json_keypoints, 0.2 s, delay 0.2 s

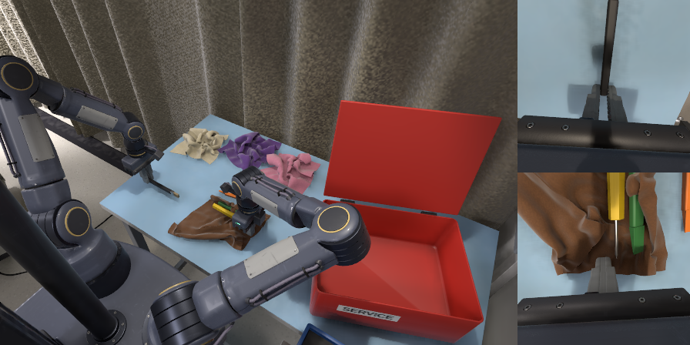R 406 -116 15, 0 0 -100, 100 1 0, 0. L 381 293 38, 0 0 -100, -100 0 0, 10. Base. Camera -66 -451 868, 59 38 -72, 54 -84 0
{"right": {"points": [405.1, -115.5, 134.6, 395.6, -115.7, 14.5, 415.6, -115.5, 14.6]}, "left": {"points": [381.4, 293.7, 158.1, 366.1, 293.1, 38.1, 396.2, 293.2, 38.1]}, "base": [0.0, 0.0, 0.000]}

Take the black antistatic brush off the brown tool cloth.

{"right": {"points": [405.0, -116.0, 132.8, 394.1, -116.1, 12.8, 416.9, -115.9, 12.9]}, "left": {"points": [380.9, 303.6, 139.3, 366.8, 303.4, 19.4, 394.3, 303.5, 19.3]}, "base": [0.1, 0.0, 0.000]}
